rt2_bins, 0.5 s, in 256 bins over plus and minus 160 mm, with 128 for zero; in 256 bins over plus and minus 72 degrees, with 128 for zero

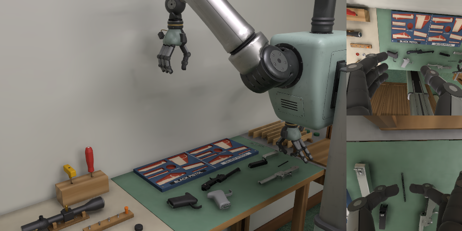R 323 -319 40, -1 -1 -100, -100 -7 1, 17, tips 0 -18 129, 23 101 131, 0 17 131, -23 101 131. L 519 206 490, 0 0 -100, 0 -100 0, 63, tips 0 41 145, 23 -39 146, 0 -39 146, -23 -39 146. Base. Camera -533 1021 739, 75 -58 -32, -61 -79 0

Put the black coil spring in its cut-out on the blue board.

0 128 128 120 128 128 128 221 128 128 128 128 128 128 128 128 128 128 128 128 128 128 128 128 128 128 128 128 128 128 128 128 128 128 128 128 128 128 128 128 128 128
